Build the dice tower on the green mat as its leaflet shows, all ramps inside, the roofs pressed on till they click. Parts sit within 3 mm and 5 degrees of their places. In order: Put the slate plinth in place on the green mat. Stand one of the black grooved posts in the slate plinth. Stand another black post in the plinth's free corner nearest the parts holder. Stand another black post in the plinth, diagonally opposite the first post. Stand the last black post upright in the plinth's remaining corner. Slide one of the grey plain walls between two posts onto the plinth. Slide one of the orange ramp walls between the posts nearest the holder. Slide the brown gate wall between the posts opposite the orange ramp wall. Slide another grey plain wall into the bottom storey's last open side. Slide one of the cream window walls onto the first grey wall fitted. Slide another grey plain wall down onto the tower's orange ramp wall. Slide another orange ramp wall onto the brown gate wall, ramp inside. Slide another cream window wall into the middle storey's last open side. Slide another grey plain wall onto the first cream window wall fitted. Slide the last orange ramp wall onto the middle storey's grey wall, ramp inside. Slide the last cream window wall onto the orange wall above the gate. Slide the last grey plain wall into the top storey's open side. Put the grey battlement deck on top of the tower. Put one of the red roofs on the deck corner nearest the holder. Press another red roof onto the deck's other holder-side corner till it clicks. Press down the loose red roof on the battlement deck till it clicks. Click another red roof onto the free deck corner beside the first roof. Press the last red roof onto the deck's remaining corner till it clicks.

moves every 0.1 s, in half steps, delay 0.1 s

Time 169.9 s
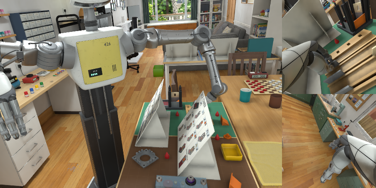C524 R406568371500600500558500418104t509490633i525612635m506613635r489613631e314514430 L582678548491600501598509483004t517461634i526441636m507440636r489457571e584552564

Lt500500499i500502499m500502499
Lt500495497i499503498m500502498r500500499
Lt501489496i499504498m499504498r500500497
Lt501486496i498505498m499505498
L499496502t501488496r500500497
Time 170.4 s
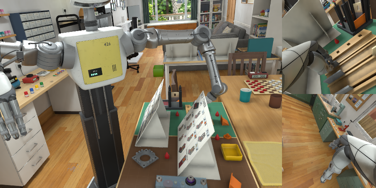C524 R406568371500600500558500418104t509490633i525612635m506613635r489613631e314514430 L582678548491600501598509483000t517459634i526443635m507443635r489457569e584552564

L499488502t501489496i498507497m500505497r500500497
L499480502t501489496r500500497
L497478501t501489496i499506498r500499497
L497480501t501488496r500499497
Lt500489496r500499497
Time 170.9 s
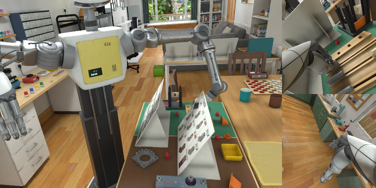C524 R406568371500600500558500418104t509490633i525612635m506613635r489613631e314514430 L582674548492600501598508483000t517459634i525443635m507444635r489456564e584548566

Lt500489497r500499497
Lt500489497
Lt500489496m499505498r500499499
L497492501t500489496r500499499
L494470501500504500500t500489496
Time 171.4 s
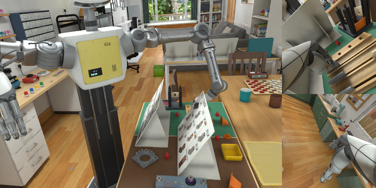C524 R406568371500600500558500418104t509490633i525612635m506613635r489613631e314514430 L582674548491600501598509483000t517459634i525443635m507443635r489454561e584548566

L491444503501510498500t500489496
L484416506499520497500t500489496e488434530
L476396508499530497500t500489496e479420539
L473384509501536498500t500489497
L473382509503536499500t500489497
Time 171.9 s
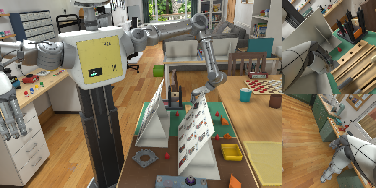C524 R406568371500600500558500418104t509490633i525612635m506613635r489613631e314514430 L578653550494600502594506465000t517459634i525443635m506443635r489454560e579530576

L474390507503534499500t500489496
L477402506501530498500t500489496
L484428506503522499500t500489496
L490454505502514501500t499489496
L496478502502508501500t499489496
